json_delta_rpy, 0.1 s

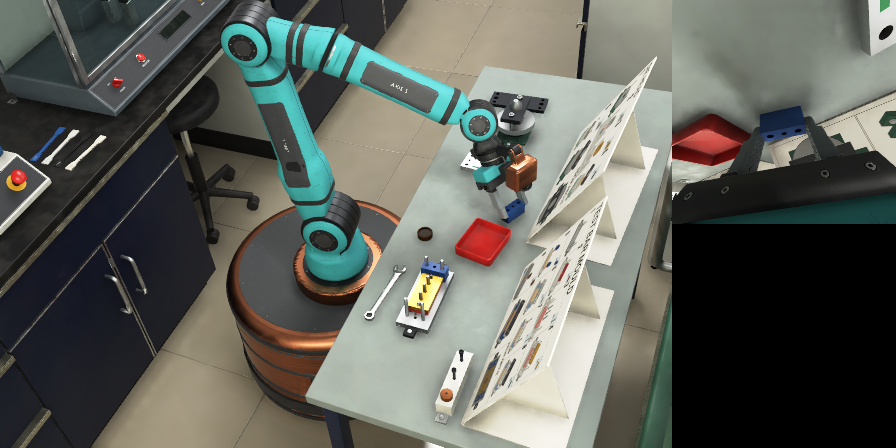R 535 145 29, 48 -10 -87, 20 98 0, 56. Camera 1250 -1071 1370, -53 49 -69, 75 64 -13

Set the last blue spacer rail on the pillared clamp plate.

{"arm": {"position": {"x": -0.1, "y": -0.4, "z": 3.0}, "grip": 0.37}}
